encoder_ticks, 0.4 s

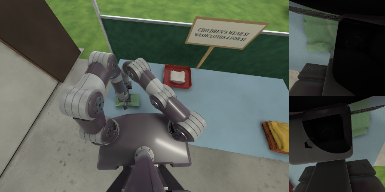R joints -41 80 -17 82 7 40 -145, 412 134 53, -12 0 -99, 0 100 0, 2. L joints -12 21 61 98 3 -3 8, 317 137 51, 4 -1 -100, -1 -100 1, 4. Torso joints 747. Base. Camera 2 -1 841, 42 -1 -91, -3 -100 0
1587,2960,1855,2983,2128,2500,395,2,1914,2289,2744,3164,2084,2015,2139,4,747,0,0,2048

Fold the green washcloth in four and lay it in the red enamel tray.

1598,2922,1815,3013,2122,2548,409,0,1917,2254,2637,3261,2070,2059,2137,6,747,0,0,2048
